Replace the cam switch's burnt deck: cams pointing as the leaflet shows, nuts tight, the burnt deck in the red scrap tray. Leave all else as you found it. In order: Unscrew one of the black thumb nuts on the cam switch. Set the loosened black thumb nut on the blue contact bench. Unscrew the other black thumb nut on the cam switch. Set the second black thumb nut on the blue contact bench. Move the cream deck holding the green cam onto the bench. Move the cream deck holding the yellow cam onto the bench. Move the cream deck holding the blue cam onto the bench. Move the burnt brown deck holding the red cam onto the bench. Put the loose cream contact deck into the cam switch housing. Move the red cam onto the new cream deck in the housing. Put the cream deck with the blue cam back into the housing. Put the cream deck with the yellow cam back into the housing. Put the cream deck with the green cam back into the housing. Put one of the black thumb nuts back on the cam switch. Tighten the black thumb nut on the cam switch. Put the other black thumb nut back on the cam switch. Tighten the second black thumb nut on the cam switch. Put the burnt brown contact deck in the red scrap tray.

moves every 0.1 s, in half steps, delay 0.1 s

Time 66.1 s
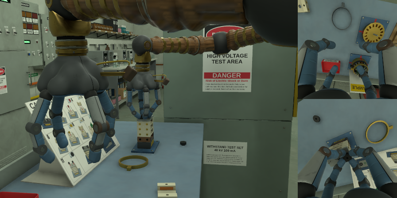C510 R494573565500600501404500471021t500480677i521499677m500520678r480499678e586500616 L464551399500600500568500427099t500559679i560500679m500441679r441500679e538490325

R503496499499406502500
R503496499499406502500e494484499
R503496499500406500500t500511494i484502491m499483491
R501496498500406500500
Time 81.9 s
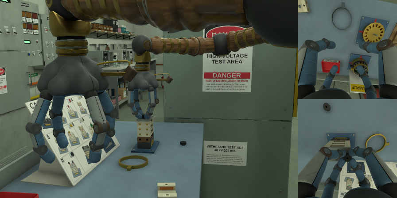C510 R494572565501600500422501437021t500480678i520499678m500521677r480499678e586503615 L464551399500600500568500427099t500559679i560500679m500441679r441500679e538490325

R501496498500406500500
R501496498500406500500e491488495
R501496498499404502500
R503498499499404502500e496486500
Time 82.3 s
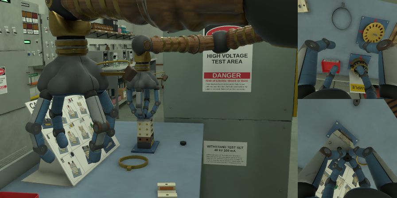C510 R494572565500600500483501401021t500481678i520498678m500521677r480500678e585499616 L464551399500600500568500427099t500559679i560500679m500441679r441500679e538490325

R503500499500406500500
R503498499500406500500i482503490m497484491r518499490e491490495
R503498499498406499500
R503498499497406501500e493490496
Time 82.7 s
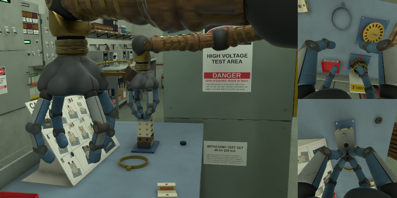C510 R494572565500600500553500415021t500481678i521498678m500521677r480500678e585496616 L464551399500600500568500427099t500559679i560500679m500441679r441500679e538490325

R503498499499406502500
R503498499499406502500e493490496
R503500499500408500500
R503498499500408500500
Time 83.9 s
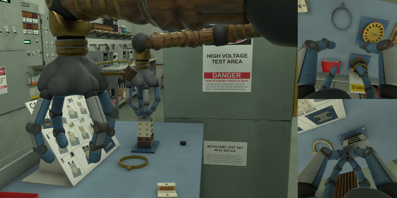C510 R494570565500600500597500523021t500481678i520499678m499521677r480499678e585491617 L464551399500600500568500427099t500559679i560500679m500441679r441500679e538490325

Rr516500491
hold
hold
R504500502
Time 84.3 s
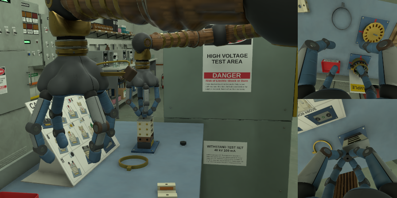C510 R494570565500600500597500523021t500481678i520500678m499522678r480499678e585491617 L464551399500600500568500427099t500559679i560500679m500441679r441500679e538490325

hold
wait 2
R504486500t500509495i486501493
R504474500t500508495i488500493m499488493r514500492
R504460502t500508496i488500494m499489494r514500493e496474500
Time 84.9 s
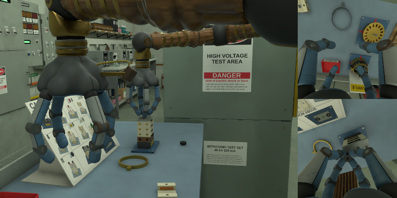C510 R494569565500600500597500523021t500481678i520500678m499522678r480499678e585491617 L464551399500600500568500427099t500559679i560500679m500441679r441500679e538490325

R509450500500504500500t500507496i489501494r513500493
R530452498500514500500m498490495
R558464496500524500500i490501495r512499494
R580486498500534500500i489501494r513499493
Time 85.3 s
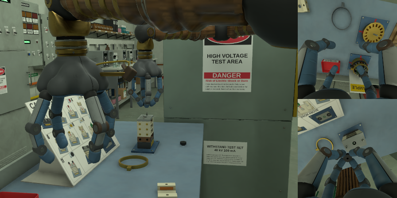C510 R498559565500600500599500516021t500481677i521500678m499522678r480500678e587485619 L464551399500600500568500427099t500559679i560500679m500441679r441500679e538490325

R589504497498542499500t500508496i488501494m499488494r514499493e552506531
R590522495499548497500e551512528
R583536496499550497500e548522525
R574552496499552497500
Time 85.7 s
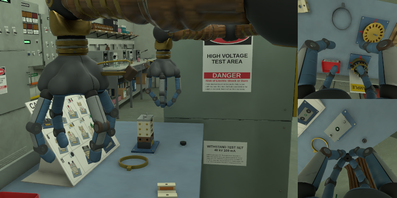C510 R517561564499600500599501483021t500481678i520500678m499522677r480499678e599486626 L464551399500600500568500427099t500559679i560500679m500441679r441500679e538490325

R564560497498552499500
R554570496498552499500
R544578498499550497500
R532584499501548498500
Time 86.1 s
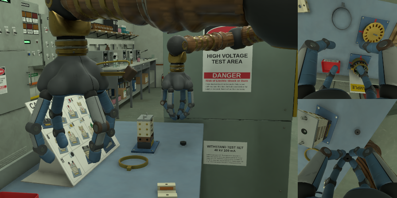C510 R530576563500600500584500446021t500481678i520500678m499522677r480499678e609496630 L464551399500600500568500427099t500559679i560500679m500441679r441500679e538490325

R523586498500546500500e515558492
R514588498500544500500e513558489
R509584500500538500500
R506572501502522501500
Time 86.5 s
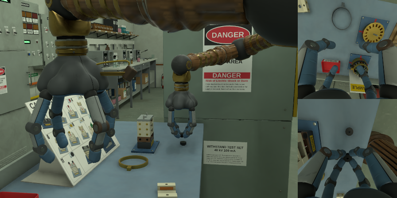C510 R533595562501600500561499421021t500481678i520500678m499522677r480499678e613509629 L464551399500600500568500427099t500559679i560500679m500441679r441500679e538490325

R506554501
R502536501
R502524501499500502500
hold
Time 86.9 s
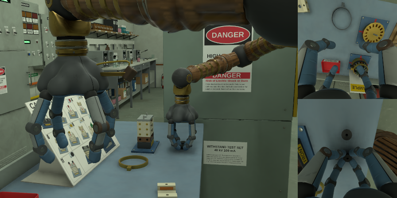C510 R534606562500600500556500417021t500481678i520500678m499522677r480499678e614517626 L464551399500600500568500427099t500559679i560500679m500441679r441500679e538490325

R504502502
Ri489500494r514500492
hold
Rt500506497i491500496m499492496r510500495
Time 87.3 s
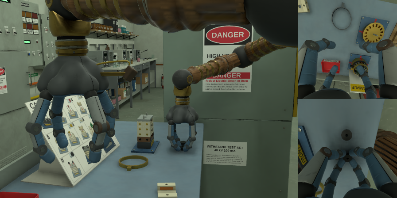C510 R534607562500600500555500417021t500481678i521499678m499522677r480499678e615517626 L464551399500600500568500427099t500559679i560500679m500441679r441500679e538490325

Rt500502499i497500499m499497499r503500499
Rt500499500i500501500m500501500r499500500
R502500501500502500500t500499500i501500500m500501500r498500500
Rt500498500i502500500m500502500r498500500
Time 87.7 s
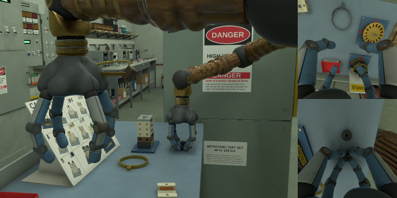C510 R534607562500600500555500417024t500479678i522499678m500523678r479500678e615517626 L464551399500600500568500427099t500559679i560500679m500441679r441500679e538490325

R502502501500502500500t500498499i503500499m500502499r498500500
Rt500493500i506500500m500506500r493500500
Rt500485501i514501501m500513501r485500501
R502500501500502500500t500479501i520501501m500517501r477500501
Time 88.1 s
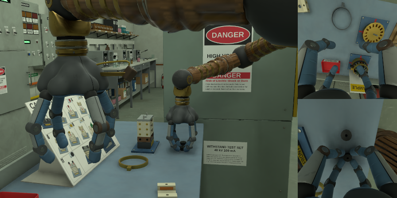C510 R534607562500600500554500416032t500475677i525499677m500527677r475500677e615518626 L464551399500600500568500427099t500559679i560500679m500441679r441500679e538490325

Rt500474501i526501501m500523501r472500500
R503498499t500473499i529500499m501527500r470500498
R504488500t500472498i531500498m501530499r469500497
R504472502t500486500i519500499m501527498r488500501
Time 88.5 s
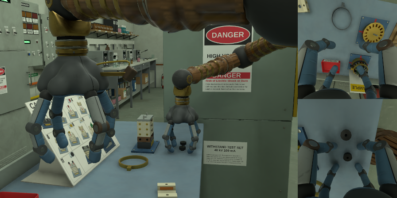C510 R534607562500600500553500415092t500443678i555500678m500554678r443500677e615518626 L464551399500600500568500427099t500559679i560500679m500441679r441500679e538490325

R502446501500506500500t500500501i502500501m500506500r501500502
R502424501500516500500t500507502i493500502m500493501r507500502e493466510
R499412502500532500500t500506501r506500501e493466510
R497408501500548500500e491474504
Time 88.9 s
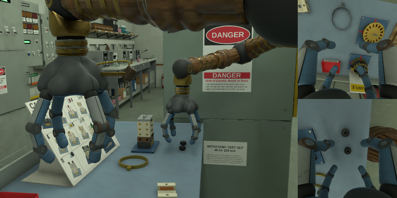C510 R534594563500600500546500411106t500438678i563500678m500564678r438500678e615513628 L464551399500600500568500427099t500559679i560500679m500441679r441500679e538490325

R492410503500556500500i498500500e487476503
R487412504498558499500m500499500e482474500
R480416508498560499500
R472418510501562498500
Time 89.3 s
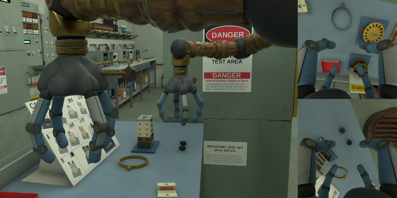C510 R531574563499600500505500400101t500440679i560500679m500561678r440500679e613507629 L464551399500600500568500427099t500559679i560500679m500441679r441500679e538490325

R461428514501564498500
R449440516498564499500e457476487
R435460521498562499500e451482482
R422476525500558500500e447486477
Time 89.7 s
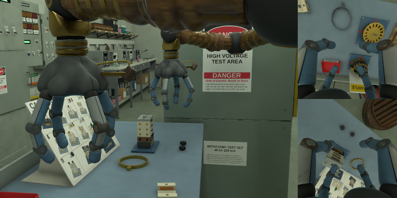C510 R521560566500600500458500409101t500440679i560500679m500561678r440500679e606502628 L464551399500600500568500427099t500559679i560500679m500441679r441500679e538490325

R416490527502554501500e446490474
R416498527501552503500e444498469
R425516524501546503500e452504471
R440534521501536503500
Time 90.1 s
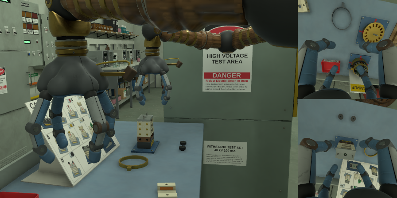C510 R502558572501600500425500434101t500440679i560500679m500561678r440500679e595500622 L464551399500600500568500427099t500559679i560500679m500441679r441500679e538490325

R469552513501520503500
R490562506
R503564504
R504560500
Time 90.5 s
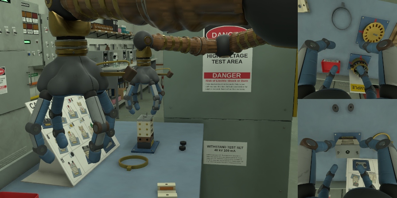C510 R496570574501600500417500445101t500440679i560500679m500561678r440500679e590504618 L464551399500600500568500427099t500559679i560500679m500441679r441500679e538490325

R504546500e501520494
R503532499
R504514502
R504504502
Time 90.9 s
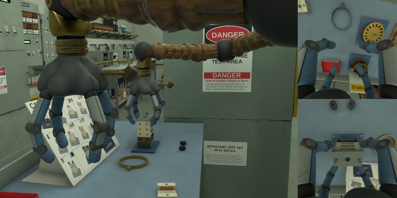C510 R496579574500600500417500444101t500440679i560500679m500561678r440500679e591509617 L464551399500600500568500427099t500559679i560500679m500441679r441500679e538490325

hold
hold
Rt500505500i495500500m500495500r505500500
Rt500511500i489500500m500490500r511500500
Rt500512500i488500500m500489500r512500500
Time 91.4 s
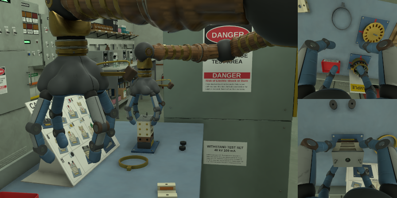C510 R496579574500600500417500444096t500443679i558500679m500558678r443500679e591510617 L464551399500600500568500427099t500559679i560500679m500441679r441500679e538490325

Rt500512500i488500500m500489500r512500500
Rt500501500i499500500m500494501r501500500
Rt500503499i496500499m500496499r506500498
Rt500507497i490500497m500491497r512499496
Rt500510496i486501495m500487495r516499495
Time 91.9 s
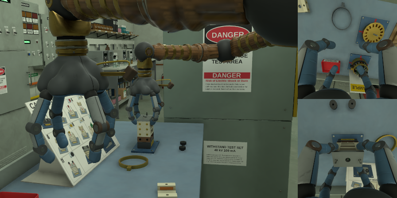C510 R496579574500600500417500444080t500451679i550500679m500550679r450500679e592510617 L464551399500600500568500427099t500559679i560500679m500441679r441500679e538490325

R503492499
R502478501m502489496
R504462502r514497496
R504452502i489502497
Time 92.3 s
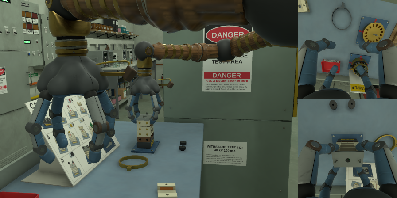C510 R496578574500600500417500444076t500453678i547499678m499548678r452501679e591509617 L464551399500600500568500427099t500559679i560500679m500441679r441500679e538490325

R504444502r514496496
R503444499e488470501
R504444509e491464504
R507442522
